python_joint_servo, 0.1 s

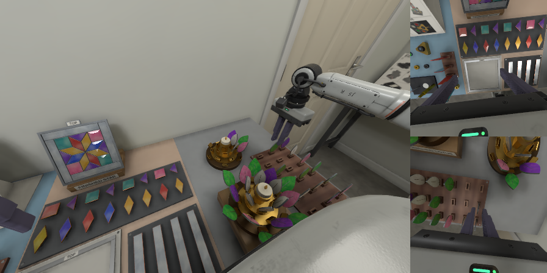R joints 76 85 -72 98 -91 95 -74, 391 -501 86, -1 -1 -100, 100 -5 -1, 20. L joints 120 64 -93 120 -66 103 -121, 350 270 219, 0 0 -100, 0 -100 0, 128. Torso joints 309. Base. Camera 145 -37 478, 67 -33 -66, -44 -90 0
right.servo_j([1.329, 1.478, -1.249, 1.715, -1.587, 1.663, -1.290])
right.gripper.move(0.020)
left.servo_j([2.088, 1.110, -1.627, 2.102, -1.158, 1.800, -2.106])
left.gripper.move(0.128)
torso.move(0.309)
base.move(0.000, 0.000, 0.000)

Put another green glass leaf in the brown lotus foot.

right.servo_j([1.289, 1.484, -1.269, 1.717, -1.594, 1.600, -1.294])
left.servo_j([2.089, 1.111, -1.627, 2.104, -1.159, 1.800, -2.106])
